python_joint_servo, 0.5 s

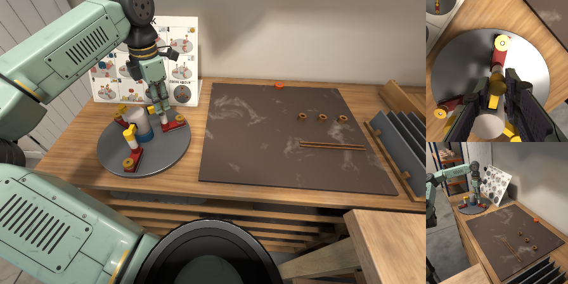R joints -70 106 73 102 70 103 20, 676 131 985, 0 0 -100, -83 -56 1, 23. Torso joints 614. Camera 232 -5 1338, 63 -4 -78, -6 -100 0
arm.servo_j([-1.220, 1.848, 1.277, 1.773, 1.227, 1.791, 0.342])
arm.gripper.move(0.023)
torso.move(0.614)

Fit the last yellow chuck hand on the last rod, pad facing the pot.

arm.servo_j([-1.230, 1.827, 1.295, 1.797, 1.247, 1.771, 0.339])
arm.gripper.move(0.015)
